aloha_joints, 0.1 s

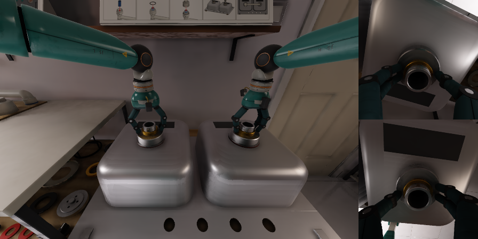R joints 79 47 -77 63 -93 74 -68, 577 -257 12, 0 -1 -100, 18 -98 1, 67, tips 0 -42 145, 12 42 147, -12 42 147. L joints 83 30 -77 57 -98 76 152, 577 112 13, 0 1 -100, -31 95 1, 67, tips 0 42 145, 12 -41 147, -12 -42 147. Torso joints 471. Base. Head 0 30. Camera 198 0 267, 87 0 -50, 0 -100 0
[1.450, 0.530, -1.337, 1.000, -1.704, 1.334, 2.655, 0.53, 0.000, 0.042, 0.145, 0.012, -0.041, 0.147, -0.012, -0.042, 0.147, 1.378, 0.818, -1.352, 1.091, -1.631, 1.285, -1.184, 0.53, 0.000, -0.042, 0.145, 0.012, 0.042, 0.147, -0.012, 0.042, 0.147, 0.471, 0.000, 0.000, 0.000, 0.000, 0.522]

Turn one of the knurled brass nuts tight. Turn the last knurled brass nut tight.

[1.450, 0.530, -1.337, 1.000, -1.704, 1.334, 2.652, 0.46, 0.000, 0.037, 0.145, 0.012, -0.036, 0.147, -0.012, -0.037, 0.147, 1.378, 0.819, -1.352, 1.092, -1.631, 1.284, -1.183, 0.46, 0.000, -0.037, 0.145, 0.012, 0.037, 0.147, -0.012, 0.037, 0.147, 0.471, 0.000, 0.000, 0.000, 0.000, 0.522]
